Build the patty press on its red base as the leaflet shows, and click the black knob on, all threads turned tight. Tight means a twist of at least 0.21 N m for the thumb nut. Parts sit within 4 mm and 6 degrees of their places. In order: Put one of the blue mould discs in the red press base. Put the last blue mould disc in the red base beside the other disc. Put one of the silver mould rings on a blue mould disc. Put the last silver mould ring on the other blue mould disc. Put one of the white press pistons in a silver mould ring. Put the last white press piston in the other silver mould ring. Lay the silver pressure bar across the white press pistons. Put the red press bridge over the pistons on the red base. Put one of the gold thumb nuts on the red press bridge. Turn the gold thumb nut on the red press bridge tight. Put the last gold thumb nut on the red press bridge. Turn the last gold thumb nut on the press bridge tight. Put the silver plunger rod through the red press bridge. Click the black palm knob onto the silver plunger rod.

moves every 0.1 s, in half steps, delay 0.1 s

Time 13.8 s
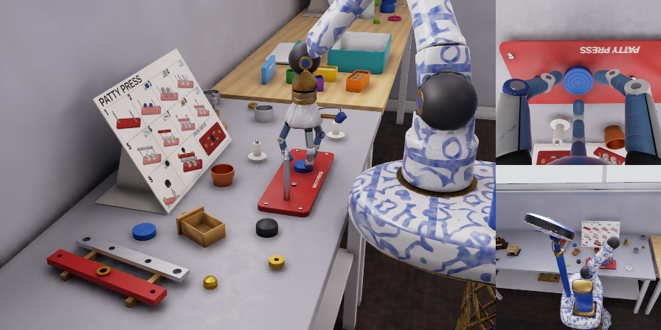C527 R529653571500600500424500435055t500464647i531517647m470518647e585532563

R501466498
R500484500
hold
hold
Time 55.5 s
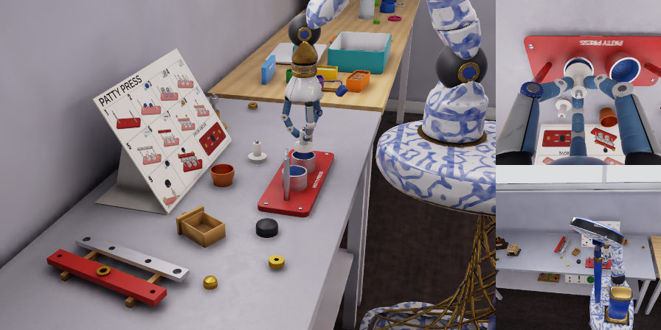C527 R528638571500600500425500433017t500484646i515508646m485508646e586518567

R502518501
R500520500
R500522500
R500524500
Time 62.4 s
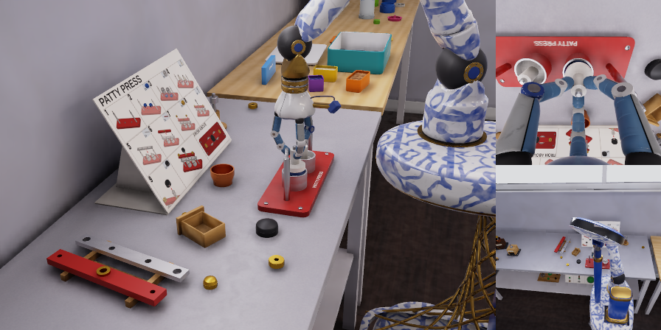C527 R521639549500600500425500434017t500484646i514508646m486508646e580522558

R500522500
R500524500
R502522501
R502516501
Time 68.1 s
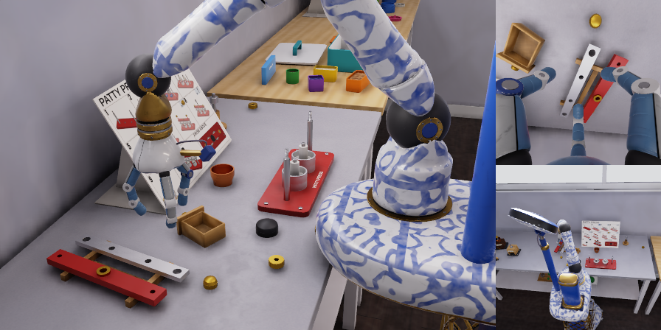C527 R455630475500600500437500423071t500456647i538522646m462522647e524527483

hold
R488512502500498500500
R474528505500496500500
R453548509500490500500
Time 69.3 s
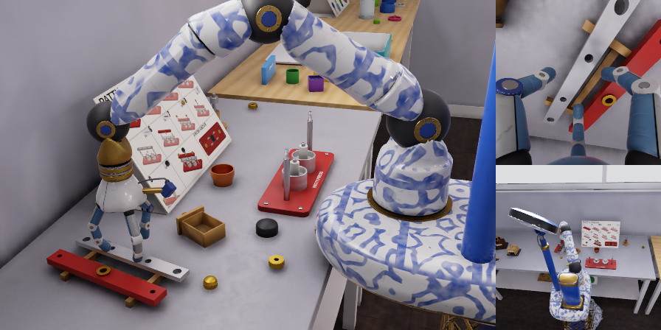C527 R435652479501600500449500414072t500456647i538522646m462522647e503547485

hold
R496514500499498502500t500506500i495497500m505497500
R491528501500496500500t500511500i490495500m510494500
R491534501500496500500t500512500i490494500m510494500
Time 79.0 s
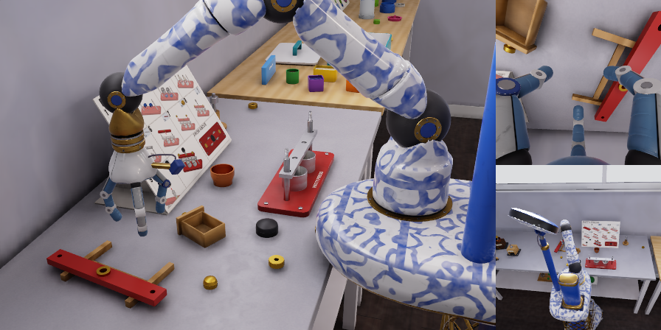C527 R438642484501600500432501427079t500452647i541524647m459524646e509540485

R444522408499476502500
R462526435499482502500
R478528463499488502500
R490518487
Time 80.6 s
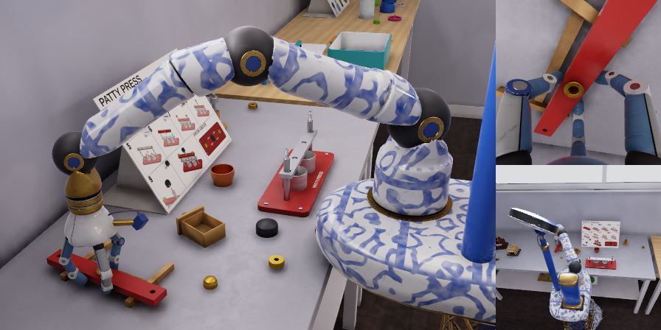C527 R423659463500600500450500413050t500468647i528517647m472517647e496562476

Rt500510496i493493496m507493496
Rt500517494i488490493m512490493
Rt500517494i488489494m512489494
Rt500518493i489488494m511488494
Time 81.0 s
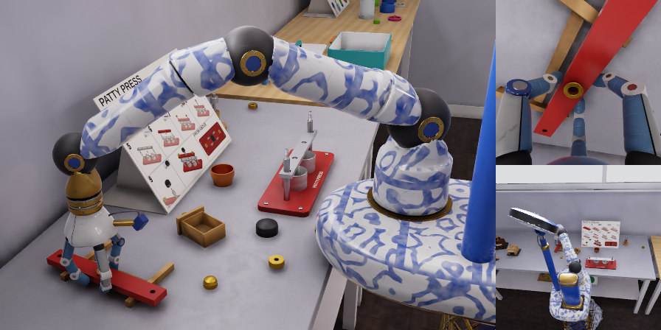C527 R423659463500600500450500413041t500468647i522516645m478515645e496562476

R500496500t500517494i492488495m508488495
R501480498500504500500i493488496m507488496
R502462494500510500500i494487496m506487496
R511444483500524500500
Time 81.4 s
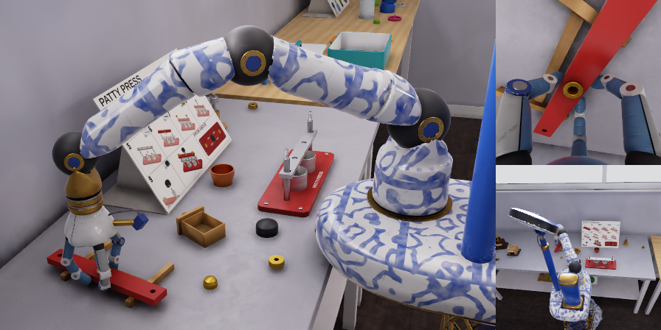C527 R423658463500600500449500414038t500468647i520515645m480515645e496561476

R521436470500538500500
R526438463500546500500i495487496m505487496
R530444458501550498500i489491494m511491494
R527450459501550498500
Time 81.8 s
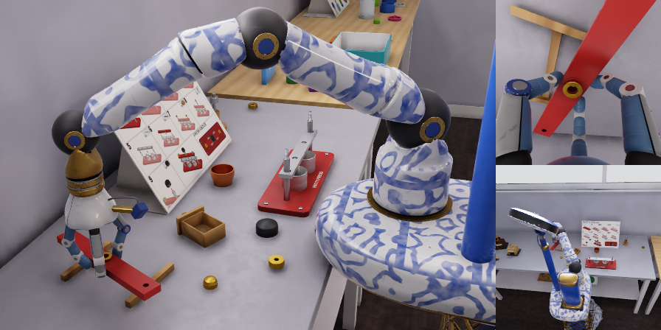C527 R426647459500600500433500426038t500468647i520514645m480514645e501553472

R527452461501548498500
R526454463501548498500i493490496m507490496e530474469
R526454463501550498500
R525454460502550501500i495489497m505489497
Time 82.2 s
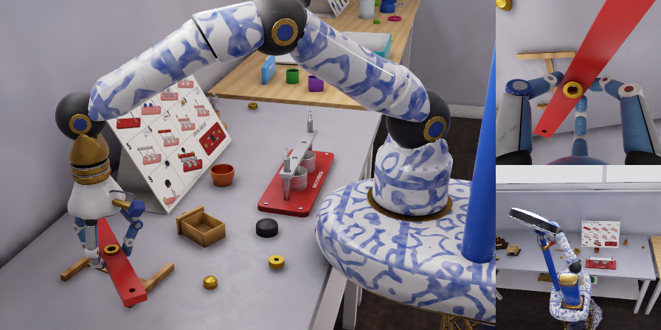C527 R432637450500600500411500454034t500468647i516515643m484515643e507546466

R526454463502548501500
R527454461501548498500
R527452459501548498500
R528450457501548498500i496488496m504488496
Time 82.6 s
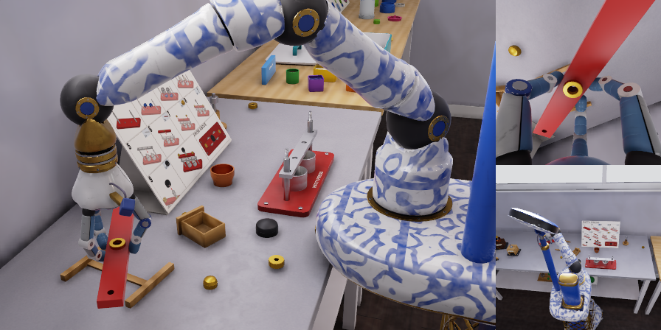C527 R438627441500600500400500493034t500468647i516514644m484514644e514541461

R531448456501546498500i493491495m507491495
R524454462500538500500
R518466473500526500500
R510482487
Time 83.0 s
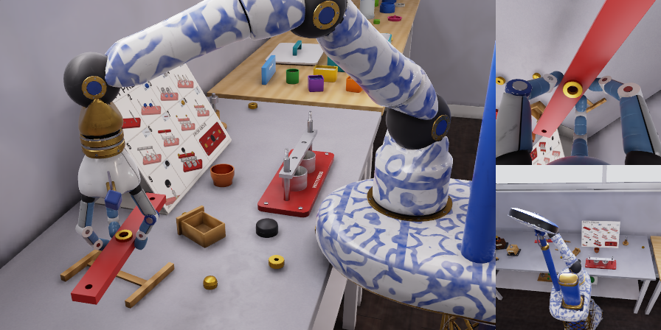C527 R443618433500600500403500523034t500468647i516514644m484514644e519538457

R504492495500504500500
hold
hold
hold
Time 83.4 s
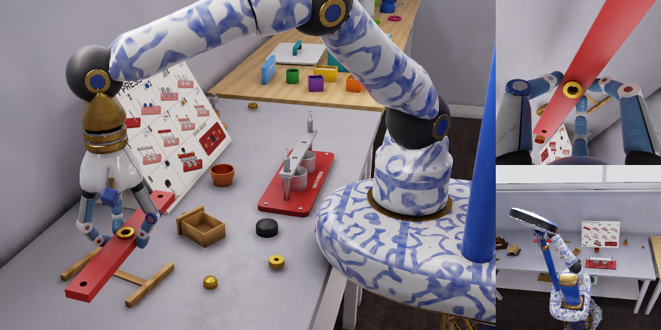C527 R445615430500600500405500532033t500468647i515515643m485515643e521537456

Ri495490496m505490496 B500498500
B499493500
B498487500
B497481500
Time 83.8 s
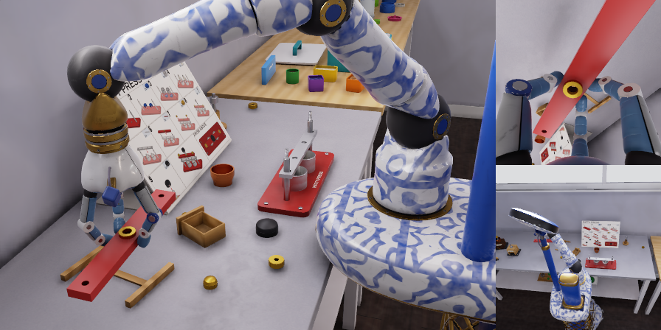C527 R446615432500600500405500531033t500468647i515515643m485514643e521537457

B496476500
B495471500
B494466500
B493461500
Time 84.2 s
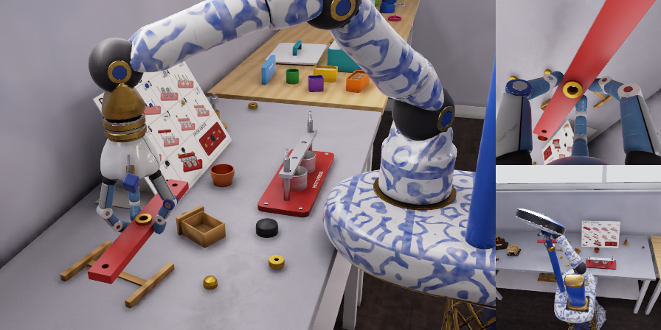C527 R451615441500600500405500531033t500468647i515515643m485514643e526537466

B493457500
B492453500
B491449500
Ri496489496m504489496 B491446500
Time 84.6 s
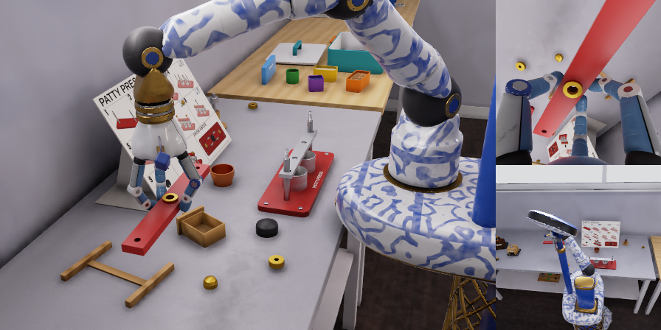C527 R459615456500600500405500531033t500468647i515515643m485514643e535537482

B491444500
B490442500
B490439500
B490438500
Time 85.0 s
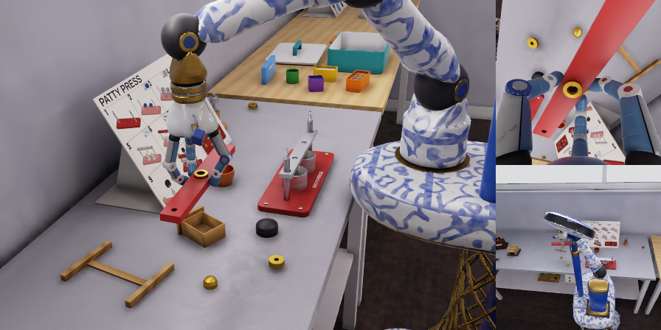C527 R470615477500600500405500531033t500468647i515514643m485514643e546537503

B489437500
B489437500
B489437500
B490438499
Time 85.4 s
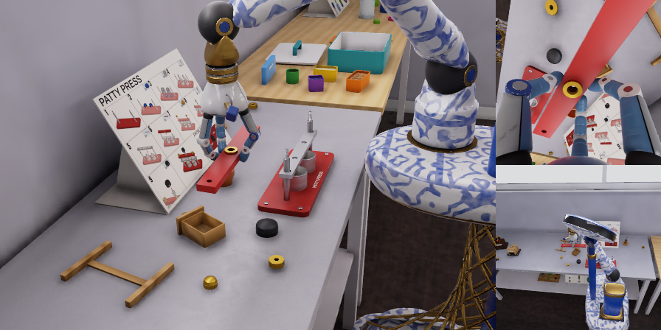C527 R485615503500600500405500531033t500468647i515514643m485514643e559537526

B490439499
R500498500 B490441500
B490443500
B491445500
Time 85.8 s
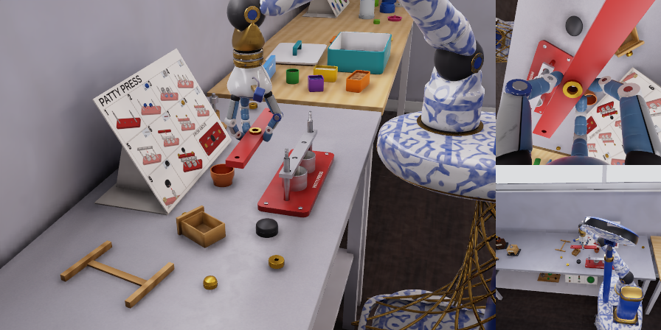C527 R497615526500600500405500532033t500468647i515514643m485514643e571537549

B491448500
B492452500
B492456500
Rt500518494i497488497m503488497 B493460500
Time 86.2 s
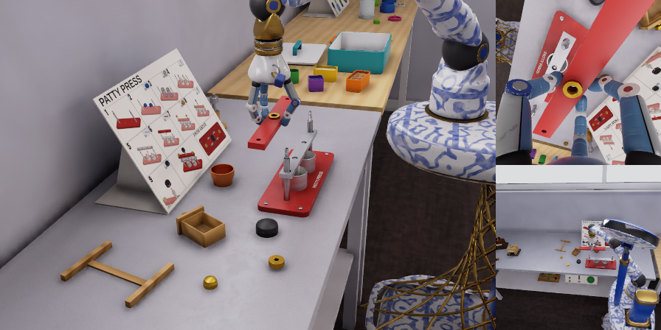C527 R508615545500600500405500532033t500468647i515514643m485514643e582537569

B494464500
B495469500
B496474500
B497479500
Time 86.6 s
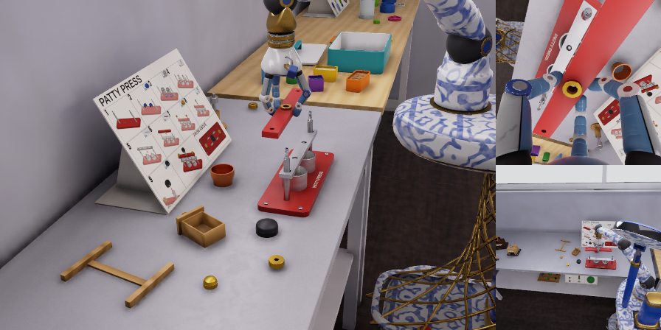C527 R515615558500600500405500532033t500467647i515514644m484514644e590537583

B498485500
B498491500
hold
hold
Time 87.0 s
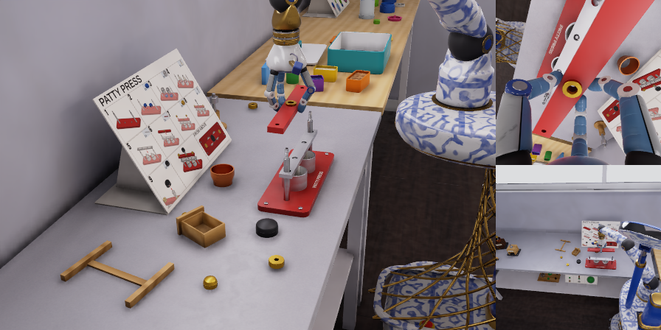C527 R517615563500600500405500532033t500467647i515514644m484514644e593537589

hold
hold
hold
hold
R501510503
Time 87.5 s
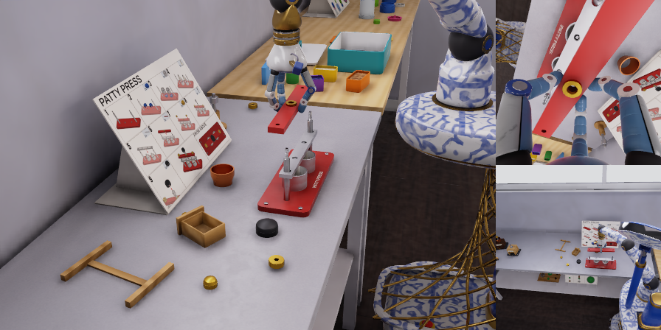C527 R517615563500600500405500532033t500467647i515514644m484514644e593537589

R501524503
R503530503
R501526503
R503514503
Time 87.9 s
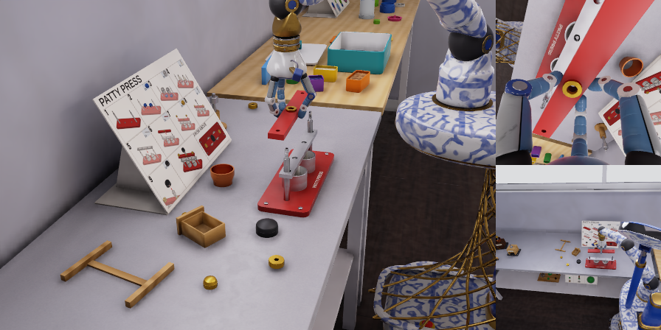C527 R517620563500600500405500532033t500467647i515514644m484514644e592538589

R501502503
hold
hold
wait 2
R512500496498500499500
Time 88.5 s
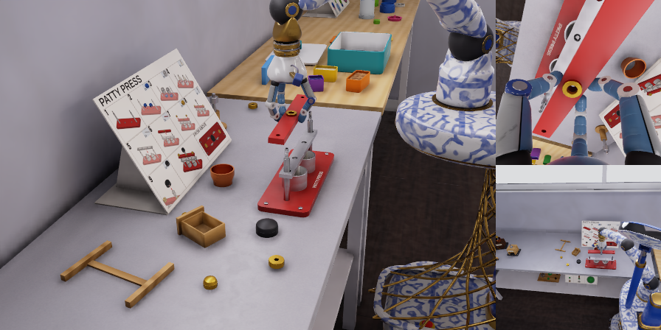C527 R517622563500600500405500532033t500467647i515514644m484514644e592538588

R522502494494502498500
R525508493494502498500
R517512494494500498500
R510514496497500497500
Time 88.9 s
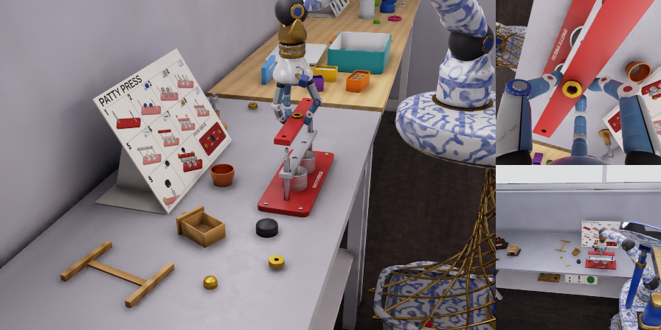C527 R521623562500600497405501532033t500467647i515514644m484514644e594536589

R504508500
hold
R500498500t500519493i498488497m502489497
R500498500
hold
Rt500518494i493492496m507492496
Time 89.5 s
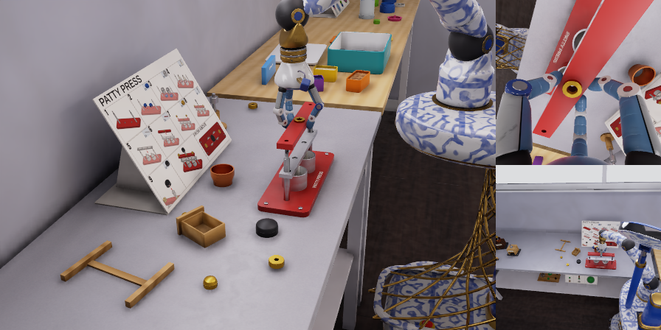C527 R522625562502600496405503532033t500467647i516514644m484514644e594536589

R502498501
R502500501
R502504501
R500508500
R500510500
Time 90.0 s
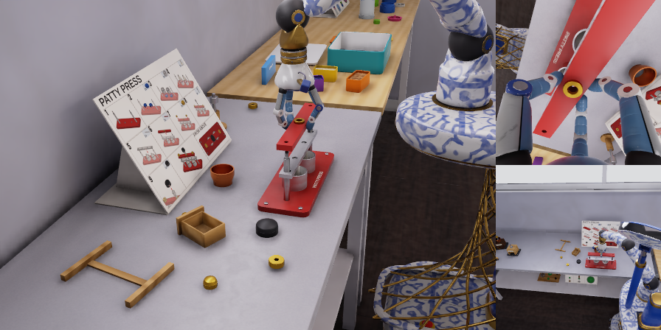C527 R522626562502600496405503532033t500468647i515515644m485515643e594537589

R500512500
R500498500
Ri496490497m504491497
hold
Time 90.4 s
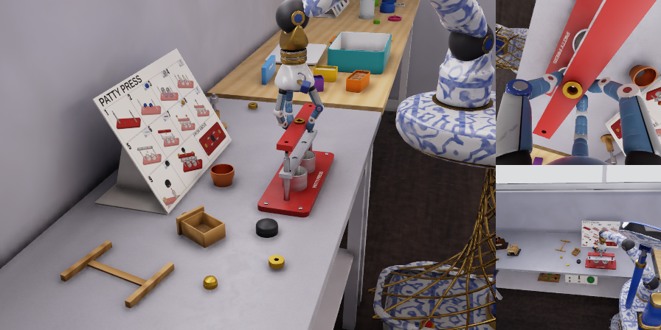C527 R522627562502600496405503532032t500468647i513515643m487515643e593537589

hold
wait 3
R501502503499500497500
R502506501498500495500
R502510501
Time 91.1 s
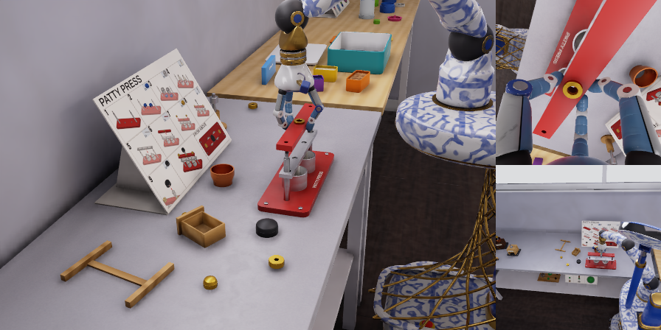C527 R522627562503600495405504532032t500468647i514515643m487515643e593537589

R501512503
R499506502
R499506502
R499508502
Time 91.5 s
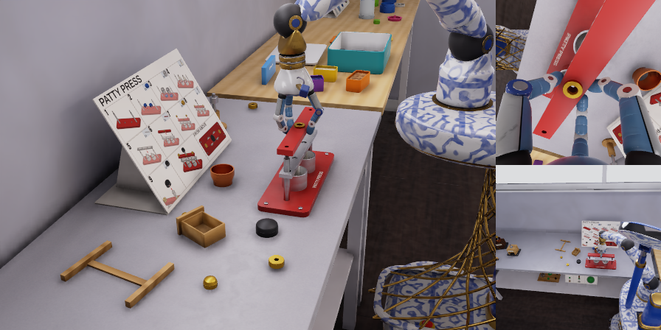C527 R522629561504600495406506532032t500468647i514515643m487515643e592538589

R501508503
R501508503
R501508503
hold
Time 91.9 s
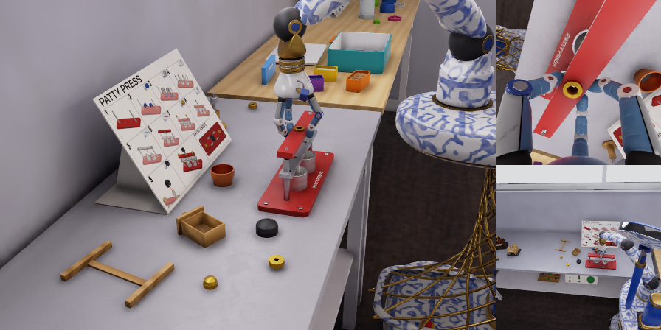C527 R522632561504600495406506532032t500468647i514515643m487515643e591539589

hold
hold
R501502503t500511497i497494498m503495498
R501504503t500502500i499499500m500499500
Rt500499500i501500500m499500500
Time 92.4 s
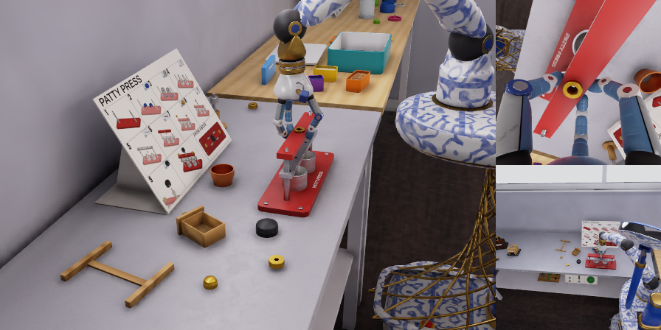C527 R522632562504600495406506532032t500468647i514515643m487515643e591539589

R502496501t500499500i502501500m498500500
R502478501t500498499m497501500
R502456501t500498499i502501500m497501500
R499442508500498500500t500493499i512504501m488504501
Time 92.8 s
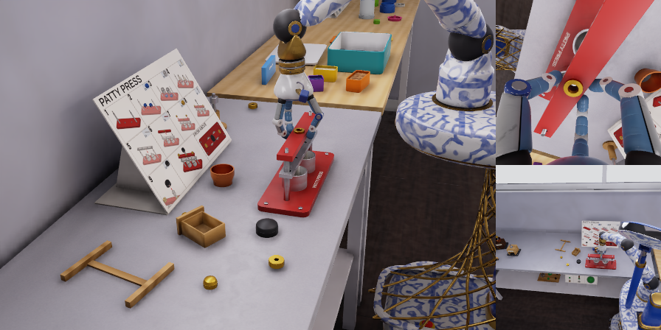C527 R522631562504600495406506532037t500466647i515516644m485516643e591539589

R495442522500496500500t500491500i517505502m483505503
R490456552500494500500t500495500i516504502m484504503
R487476581500492500500i510502502m489502502
R482498607500490500500i505501501
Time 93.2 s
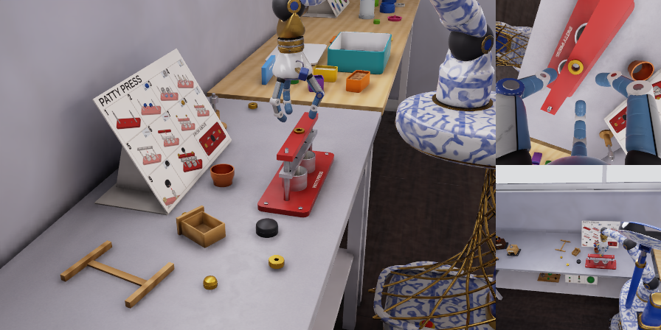C527 R521620567504600495405505530060t500458647i530520645m470521646e594535593

R479514621501488503500
R479524627503486503500i502500500m498500500
R479528625503486503500
R480528624503486503500
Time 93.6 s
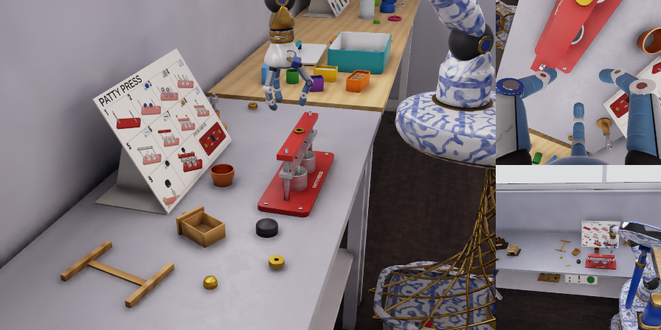C527 R518621588503600496403504523066t500458647i535521646m465521646e592533603

R480528624503486503500
R479528625503486503500
R477528627503486503500e473518545
R478528625503484503500e473524545
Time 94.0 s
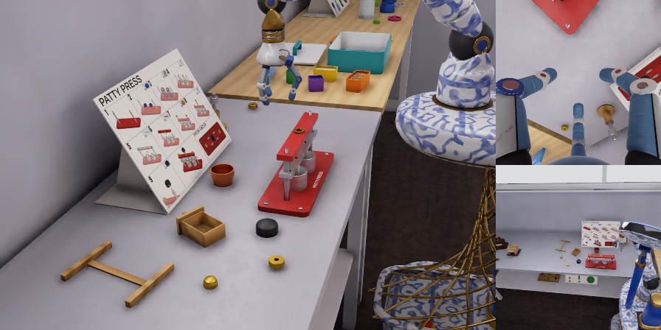C527 R513628618501600498401502511067t500458647i536521646m464521646e587535613

R478528623503484503500
R480528624501484503500
R479528625501486503500
R479528625501486503500
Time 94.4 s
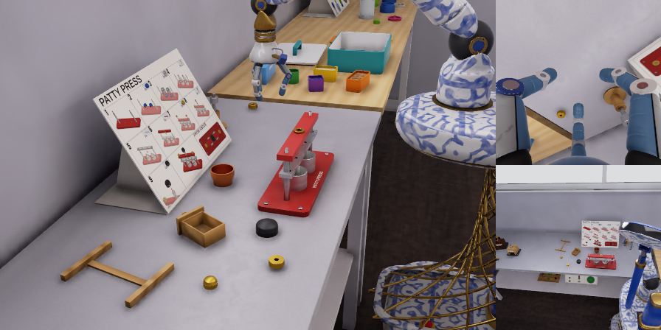C527 R508634644500600499400500499067t500458647i536521646m464521646e580541624

R478530623501486503500
R478532623501486503500
R479536621501488503500
R481546611501490503500
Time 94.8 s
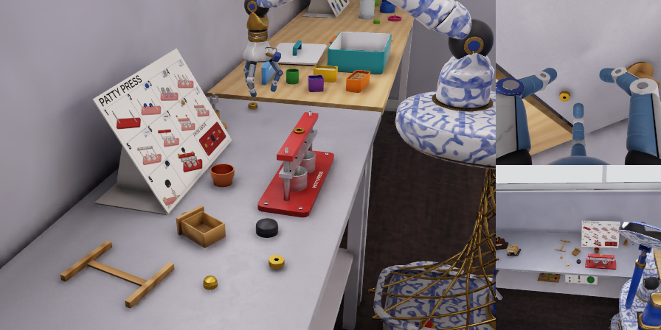C527 R504640671500600499401500489067t500458647i536521646m464521646e574553639

R484554593501490503500
R489552558
R493540527502496501500
R497522507
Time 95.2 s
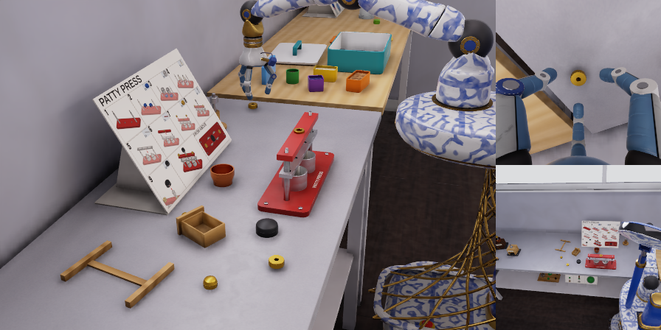C527 R501651690500600499402500482067t500458647i536521646m464521646e570569652

hold
hold
R499498497
hold
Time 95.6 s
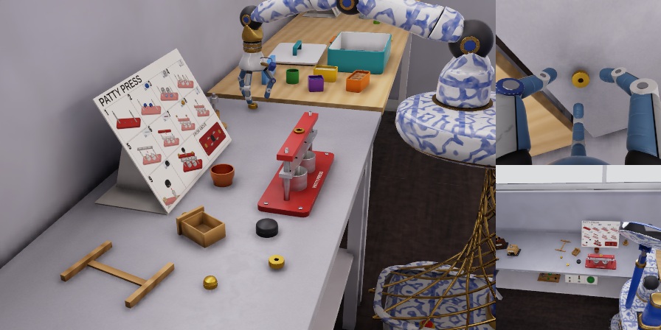C527 R500654691500600500402500481067t500458647i536521646m464521646e570572653

hold
R498514499t500506500i496497500m504497500
R496528498t500511500i491494500m509494500
R494532500t500512500i490494500m510494500
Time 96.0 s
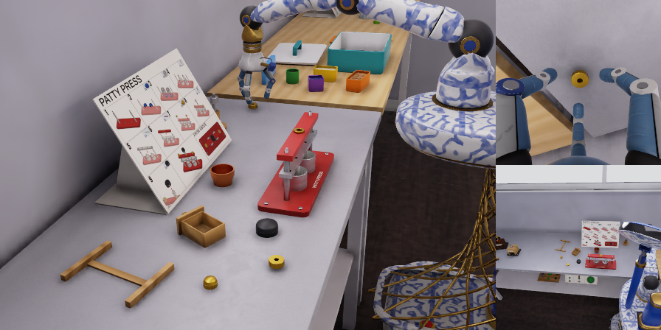C527 R500654691500600500402500481065t500459647i535520646m465520646e569572653

R496528498t500512500i490494500m510494500
R500520500t500512500i490494500m510495500
Rt500512500i490494500m510494500
R500502500t500511500i490494500m510494500
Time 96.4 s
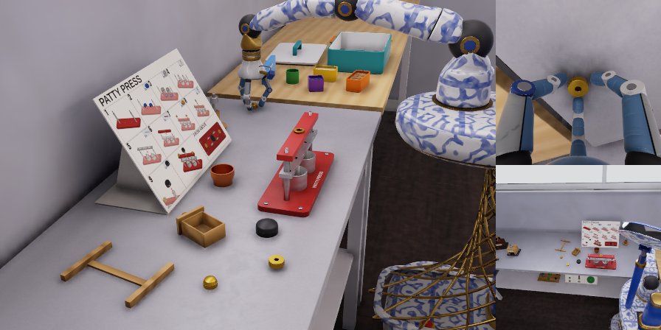C527 R499660691500600500402500481036t500475647i523513647m477513646e568576653

Rt500501500i495498500m504498500
Rt500503498i497499498m503499498
Rt500506497i493496496m507496496
Rt500510495i490494494m511494494
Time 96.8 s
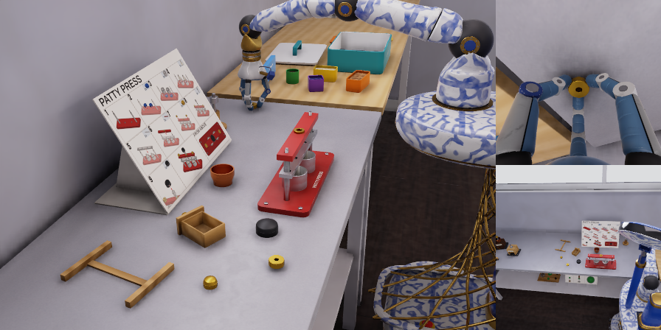C527 R499661691499600500402499481026t500480647i518510647m481511647e568576653

Rt500510496i489494495
R500496500i489494495m511494495
R501480498500498500500t500507497i491495496m509495496
R503464493500492500500t500506498i493495497m507496497
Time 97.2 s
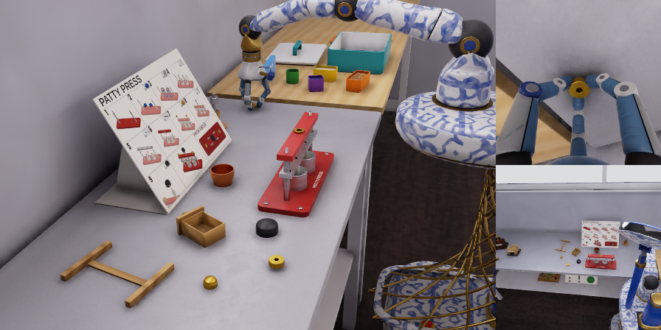C527 R499661691500600500402500481024t500482646i518510646m482510646e568576653

R512454466500478500500
R521450437500464500500i492495496m508495496
R531448407500446500500t500508496i490495495m509495496
R538450390500434500500t500509496i489494495m510494496
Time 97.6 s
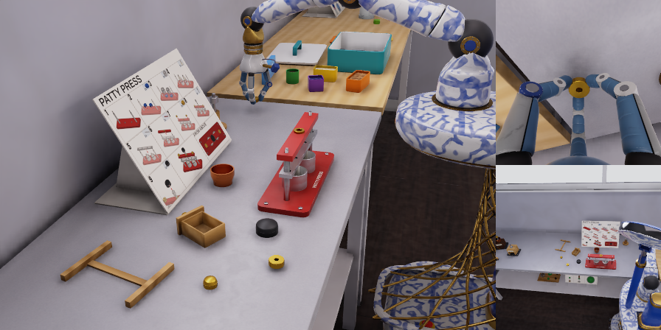C527 R501652684499600500406499467024t500481647i518510647m482510646e571564649

R540452380500424500500m510494495e539406440
R539452378500420500500
R539452378501416498500
R540454380499414497500
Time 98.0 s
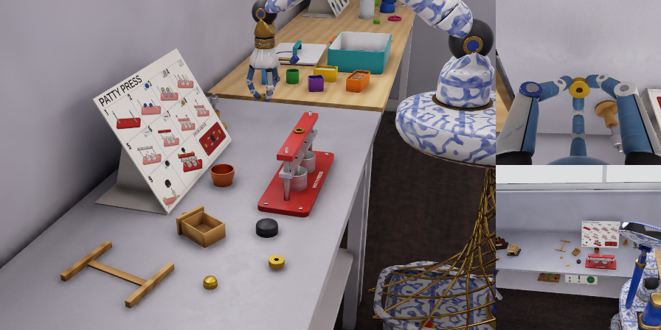C527 R509642660498600500435499424024t500482646i518510646m482510646e580544637

R540454380499412497500
R540454380498410499500
R538452379500410500500
R540454380500414500500
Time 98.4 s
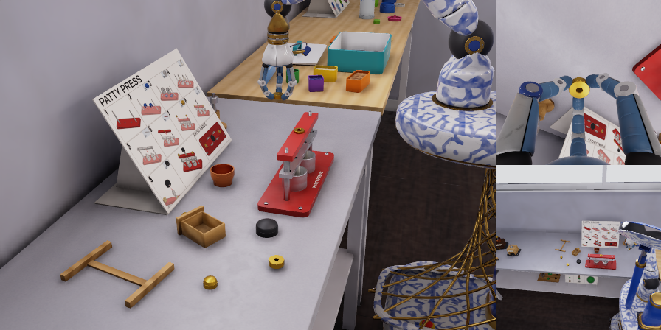C527 R518633635499600500493500400024t500482646i518510646m482510646e590532629

R540454380501416498500
R538454379499418497500
R537454381499424497500
R537458388498432499500
